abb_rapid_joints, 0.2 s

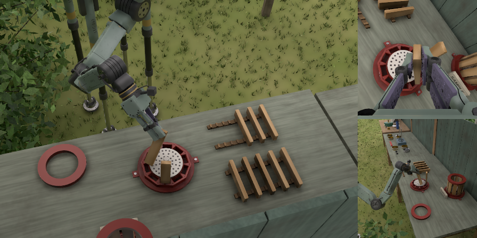R joints 71 65 -41 104 69 -89 148, 785 -258 981, 77 18 -62, 50 -77 40, 13. Torso joints 576. Base. Camera 1361 -658 2058, -44 37 -82, 59 81 5
MoveAbsJ [71.5,64.6,-40.6,104.3,69.5,-88.5,147.6], vmax, fine, tool0;
g_MoveTo 13.1;
Set_torso [576.2];
Set_base [0.0,0.0,0.0];

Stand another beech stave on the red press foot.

MoveAbsJ [68.3,64.3,-36.4,93.0,70.9,-84.5,157.0], vmax, fine, tool0;
g_MoveTo 0.2;
Set_base [0.1,0.0,0.0];
